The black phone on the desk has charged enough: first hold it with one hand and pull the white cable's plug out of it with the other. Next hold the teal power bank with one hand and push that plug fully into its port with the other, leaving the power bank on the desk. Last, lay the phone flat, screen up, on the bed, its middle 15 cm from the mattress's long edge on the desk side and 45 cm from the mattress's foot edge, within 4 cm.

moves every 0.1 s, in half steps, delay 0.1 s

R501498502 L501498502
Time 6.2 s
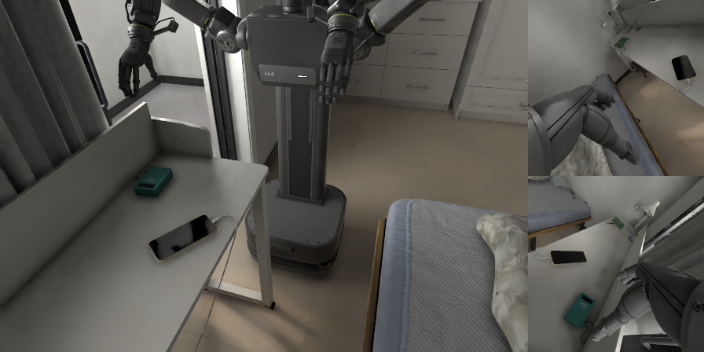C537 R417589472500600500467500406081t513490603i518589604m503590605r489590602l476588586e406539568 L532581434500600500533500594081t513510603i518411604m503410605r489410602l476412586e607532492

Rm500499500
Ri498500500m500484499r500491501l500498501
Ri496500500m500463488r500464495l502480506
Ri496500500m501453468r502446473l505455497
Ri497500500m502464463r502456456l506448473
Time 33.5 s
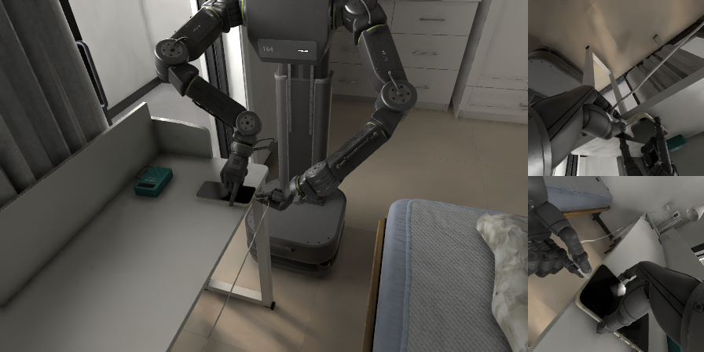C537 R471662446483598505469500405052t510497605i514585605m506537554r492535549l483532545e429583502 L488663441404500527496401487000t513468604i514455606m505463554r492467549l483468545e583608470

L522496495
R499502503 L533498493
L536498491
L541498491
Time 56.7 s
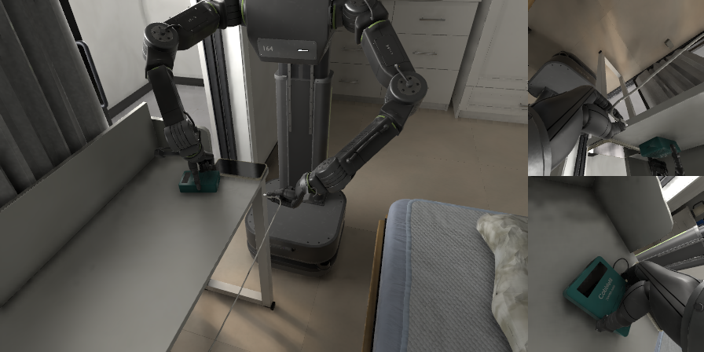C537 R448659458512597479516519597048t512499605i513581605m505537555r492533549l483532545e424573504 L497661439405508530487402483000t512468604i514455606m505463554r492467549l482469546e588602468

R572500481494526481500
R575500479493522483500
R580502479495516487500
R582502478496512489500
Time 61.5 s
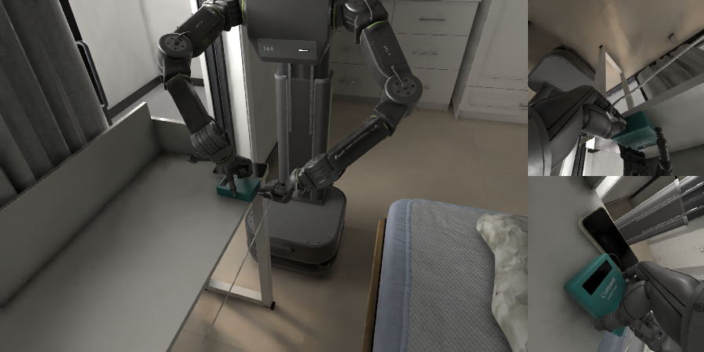C537 R475659450521594472537519591048t514499605i513581605m505537555r492533549l483532545e433578499 L490661444405508530485403481000t512468604i514455606m505463554r492467549l482469546e585602467

R503500501
L489498504
L489498504499500503500
R504502500
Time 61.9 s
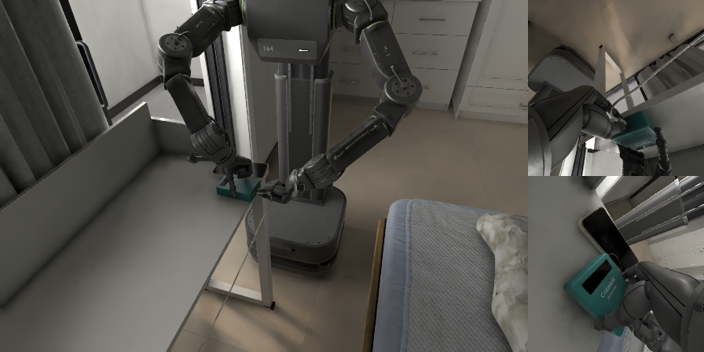C537 R475659450521594472537519591048t515499605i514581605m505537555r492533549l483532545e433578499 L490661444405508530486403481000t512468604i514455606m505463554r492467549l482469546e584603467

L492498507
hold
hold
hold
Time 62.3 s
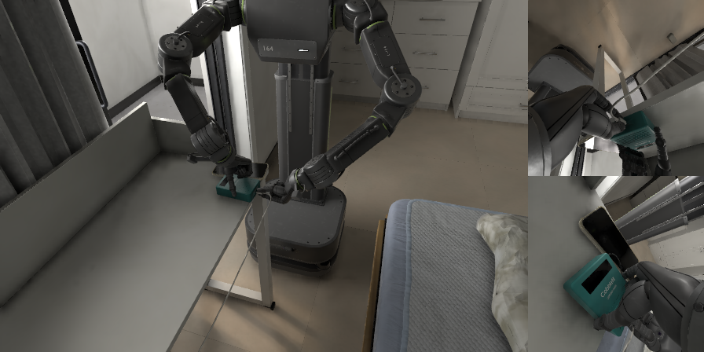C537 R475659450521594472537519591048t516499605i514581605m505537555r492533549l483532545e433578499 L490661444405508530486403481000t512468604i514455606m505463554r492467549l482469546e584603467

L491498505
R507502501 L489498506500502500500
L488498507
R509502500 L486496508502502499500
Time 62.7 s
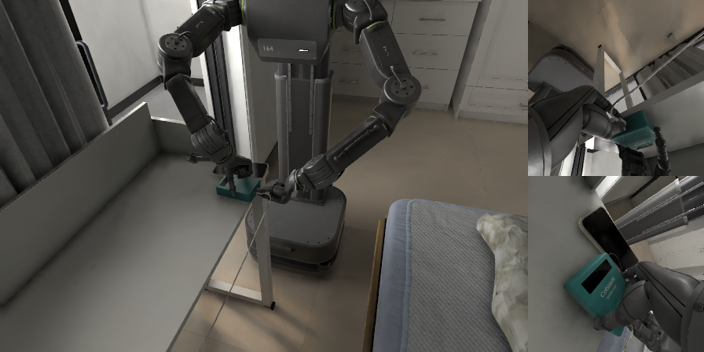C537 R475659450521594472537519591048t516499605i514581605m505537555r492533549l483532545e433578499 L489661444405508531486403481000t512467604i514455606m505463554r492467549l482469546e584603467

L486496508
R509502500
L488498507500500500500
hold
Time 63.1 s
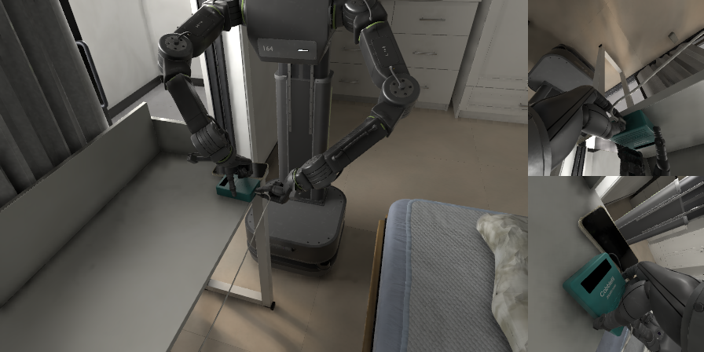C537 R475659450521594472537519591048t517499605i514581605m505537555r492533549l483532545e433578499 L489661444405508531485403480000t512467604i514455606m505463554r492467549l482469546e583603467

hold
hold
L494498506
R505502502 L497498506
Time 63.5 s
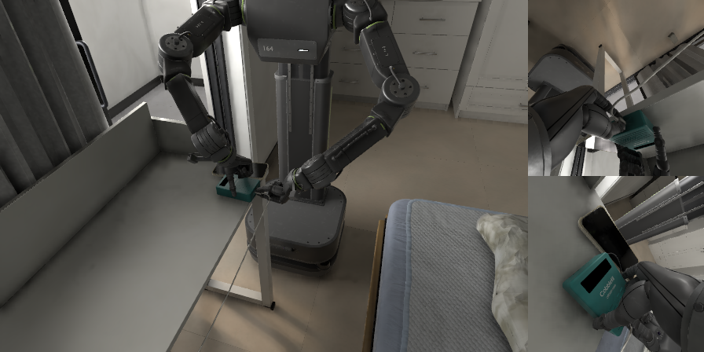C537 R475659450521594472537519591048t517499605i515581605m505537555r492533549l483532545e434578499 L489661444405508531485403480000t512467604i514455606m505463554r492467549l482469546e583603467

L498498505
R503502501 L502498504
R501502502 L504498503
L505500504
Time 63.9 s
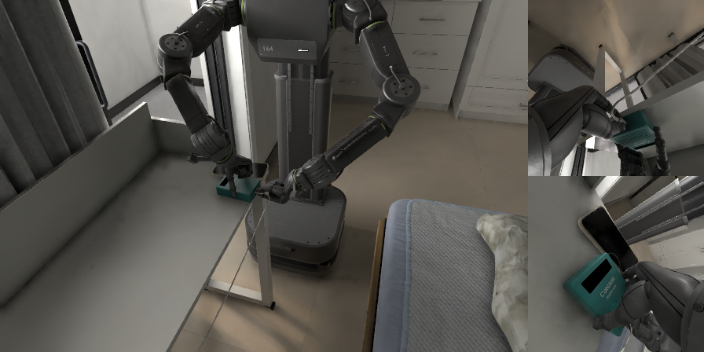C537 R475659450521594472537519591048t516499605i514581605m505537555r492533549l483532545e433578499 L489661444405508531485403480000t512467604i514455606m505463554r492467549l482469546e584603467

R499502503 L505500504
L504500503
hold
hold
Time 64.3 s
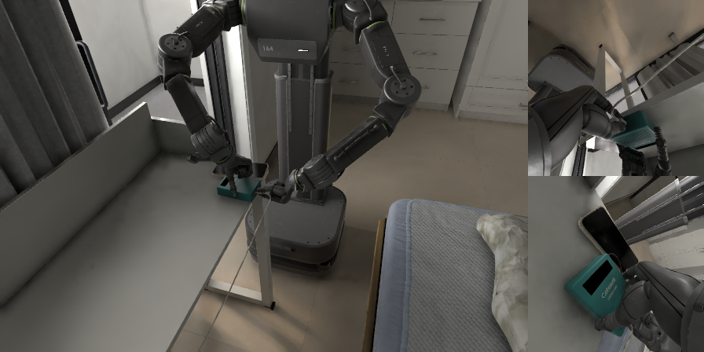C537 R475659450521594472537519591048t514499605i513581605m505537555r492533549l483532545e433578499 L490661444405508531485403480000t512468604i514455606m505463554r492467549l482469546e584603467

hold
Lt502487495i502514494
Lt501496499i501505499
Lt500501500i500499500
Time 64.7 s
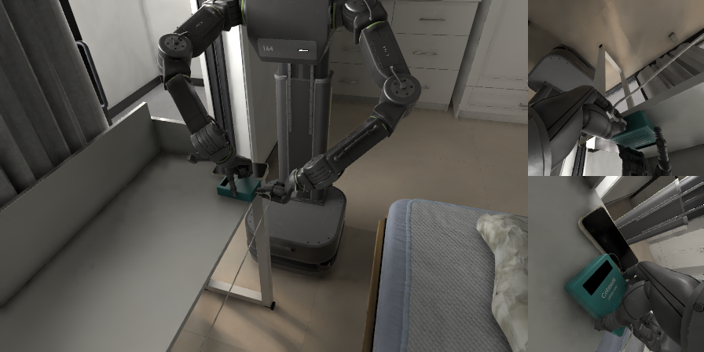C537 R475659450521594472537519591048t514499605i513581605m505537555r492533549l483532545e433578499 L490661444405508531485403480000t512468604i515455606m505463554r492467549l482469546e584603467

Li499499500
L501498502t500502499i499498499
Lt500502500i499497500
Lt500505500i499491499m500500501r500500501l500500501
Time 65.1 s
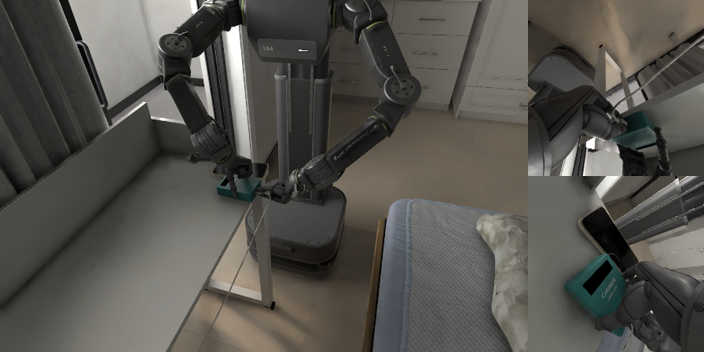C537 R475659450521594472537519591048t514499605i513581605m505537555r492533549l483532545e433578499 L490661444405508531485403480000t512471604i514454606m505463554r492467549l482469546e584603467

Lt500510500i498484497m500501504r500500503
Lt500515500i499480496m500501506l500499503
Lt500518500i499481499
Lt501519500i500483501m500500504r500500502l500499502
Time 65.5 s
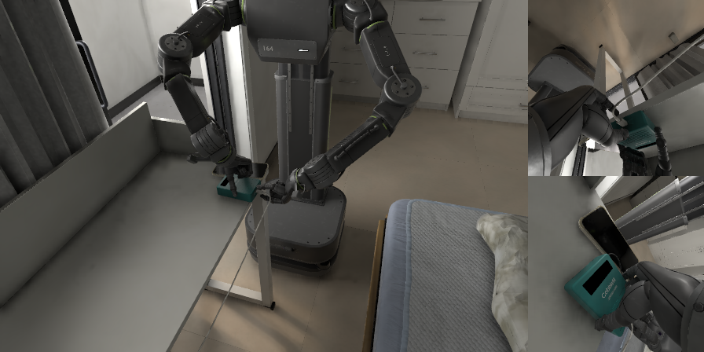C537 R475659450521594472537519591048t514499605i513581605m505537555r492533549l483532545e433578499 L490661444405508531485403480023t512485604i513434604m505464559r492467552l482468548e584603467

Lt501519500i500485502
Lt500518499i500484500m500499502r500500502l500500501
Lt500514499i500487499l500500501
hold
